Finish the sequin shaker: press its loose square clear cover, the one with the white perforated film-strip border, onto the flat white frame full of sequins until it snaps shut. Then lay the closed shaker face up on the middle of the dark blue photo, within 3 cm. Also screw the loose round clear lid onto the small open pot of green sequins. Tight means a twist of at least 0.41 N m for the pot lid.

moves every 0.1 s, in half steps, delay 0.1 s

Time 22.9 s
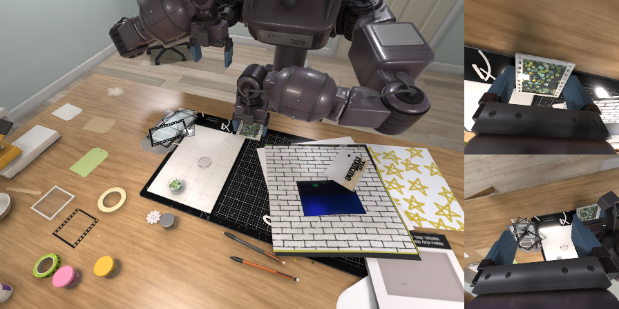C551 R482582412501600499593499464094e410576440 L510625379501600500595499469084e592582349

hold
L500500500500500500497
hold
L500502500500500500497
hold
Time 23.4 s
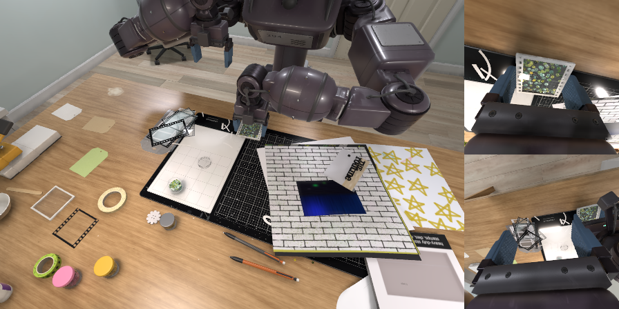C551 R482582412501600499593499464094e410576440 L510624379500600500595500469080e592582349

L500502500500500500497
L500502500500500500497
L500502500500500500497
L500498500500500500497
L501476497
L507452490
L523450468500500500497
L542464443e557468494
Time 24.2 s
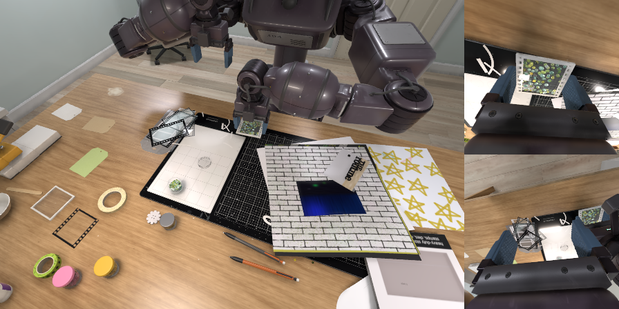C551 R482583412501600499593499464094e410576440 L511619378500600500595500469080e593579348

L555482424e573476495
L558492416e579484499
L560500415e576490503
L561500413e571488507
L560500415e566490509
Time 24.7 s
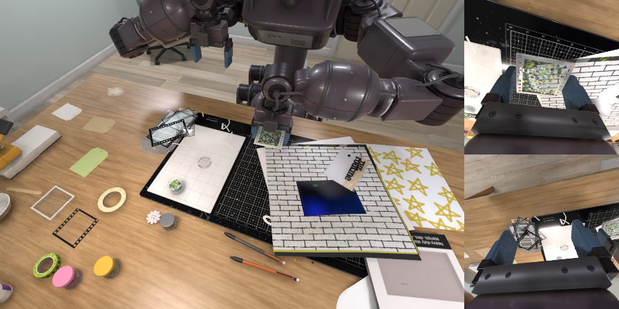C551 R482583412501600499593499464094e409576441 L524614358500600501595500469080e611573348

L560500415e560488510
L562502414
L562500414
L560498415498500501500
L559498418
